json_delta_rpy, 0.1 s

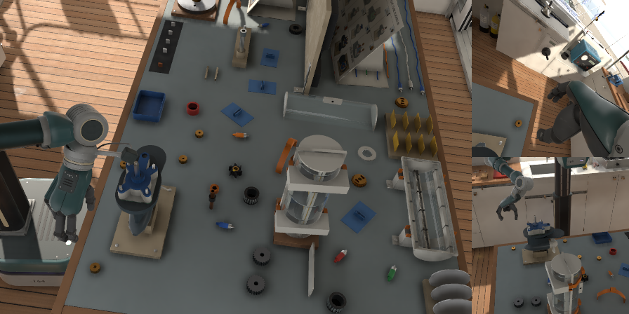R 360 -490 231, 0 0 -100, -36 -93 0, 65, tips 15 7 125, 24 87 125, 7 88 125, -10 40 66, -21 39 60. Camera 596 -1042 1163, 9 62 -78, 100 -3 9

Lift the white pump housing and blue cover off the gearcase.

{"arm": {"position": {"x": 1.8, "y": 3.3, "z": 21.7}, "rotation": {"roll": -0.1, "pitch": 0.3, "yaw": 9.9}, "grip": 0.69}}
